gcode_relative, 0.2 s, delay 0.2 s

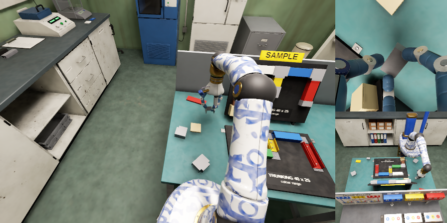R 588 -4 960, -21 -5 -98, 97 14 -22, 34, tips 0 -20 144, 27 10 146, -26 10 146. Base. Camera 18 161 1553, 65 8 -76, 12 -99 0

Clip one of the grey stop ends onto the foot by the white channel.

G91 G1 X-20.0 Y-25.5 Z0.0 A-0.2 B0.1 C13.5 S19.7
